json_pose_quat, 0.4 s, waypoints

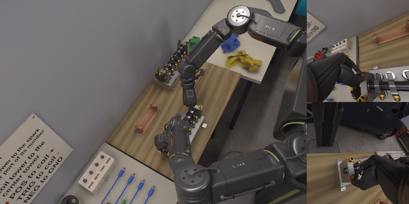R 471 -26 157, 13 -17 -98, -58 78 -22, 3, tips 12 27 104, 13 48 105, 5 37 61, -8 34 54, -18 33 49. L 491 229 158, -20 -9 -98, -88 -43 21, 2, tips 14 -29 105, 13 -49 105, 6 -37 58, -8 -34 51, -17 -34 47. Base. Camera 275 560 1108, 33 -45 -83, -88 -46 -10
{"right": {"position": [0.471, -0.026, 0.157], "rotation": [0.033, -0.313, 0.944, -0.103], "gripper": 0.003, "thumb": [0.012, 0.027, 0.104], "index": [0.013, 0.048, 0.105], "middle": [0.005, 0.037, 0.061], "ring": [-0.008, 0.034, 0.054], "little": [-0.018, 0.033, 0.049]}, "left": {"position": [0.491, 0.229, 0.158], "rotation": [0.089, 0.844, -0.526, -0.060], "gripper": 0.002, "thumb": [0.014, -0.029, 0.105], "index": [0.013, -0.049, 0.105], "middle": [0.006, -0.037, 0.058], "ring": [-0.008, -0.034, 0.051], "little": [-0.017, -0.034, 0.047]}, "base": [0.000, 0.000, 0.000]}

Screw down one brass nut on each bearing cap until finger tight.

{"right": {"position": [0.473, -0.027, 0.158], "rotation": [-0.008, 0.074, 0.991, -0.108], "gripper": 0.000, "thumb": [0.016, 0.053, 0.093], "index": [0.018, 0.026, 0.093], "middle": [0.005, 0.037, 0.056], "ring": [-0.008, 0.034, 0.050], "little": [-0.017, 0.033, 0.046]}, "left": {"position": [0.492, 0.228, 0.157], "rotation": [0.063, 0.571, -0.814, -0.087], "gripper": 0.000, "thumb": [0.016, -0.056, 0.092], "index": [0.018, -0.023, 0.092], "middle": [0.006, -0.037, 0.055], "ring": [-0.009, -0.034, 0.048], "little": [-0.018, -0.033, 0.044]}}
